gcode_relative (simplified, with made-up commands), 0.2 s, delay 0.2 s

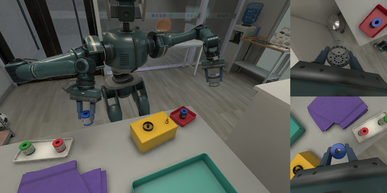R 373 -348 197, 31 -25 -92, -63 -77 -1, 41. L 454 351 237, 35 11 -93, -78 -51 -36, 59. Base. Camera 838 -356 615, -68 43 -60, 51 86 4

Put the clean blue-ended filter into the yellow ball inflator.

T1 G91 G1 X16.0 Y38.4 Z0.3 A0.0 B0.0 C8.4 S28.0
T2 G91 G1 X0.0 Y0.0 Z0.0 A0.0 B0.0 C0.0 S46.8
